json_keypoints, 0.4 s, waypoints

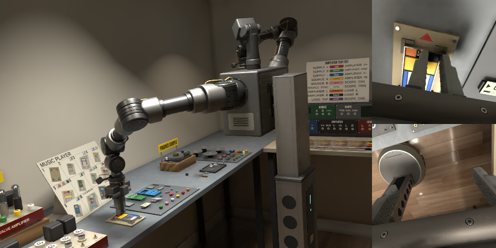R 305 -465 436, 0 0 -100, 0 -100 0, 110. L 470 508 26, 0 0 -100, 3 -100 0, 18. Base. Camera -643 1603 623, 55 -82 -16, -83 -55 -9
{"right": {"points": [305.2, -465.2, 555.9, 305.2, -400.1, 436.0, 305.1, -530.1, 435.9]}, "left": {"points": [469.9, 508.5, 145.6, 470.4, 489.0, 25.6, 469.1, 527.3, 25.5]}, "base": [0.0, 0.0, 0.000]}

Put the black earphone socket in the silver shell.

{"right": {"points": [305.2, -465.1, 555.9, 305.3, -400.1, 435.9, 305.2, -530.1, 435.9]}, "left": {"points": [470.0, 508.6, 150.4, 470.7, 483.5, 30.5, 469.0, 532.8, 30.3]}, "base": [0.2, 0.0, 0.000]}
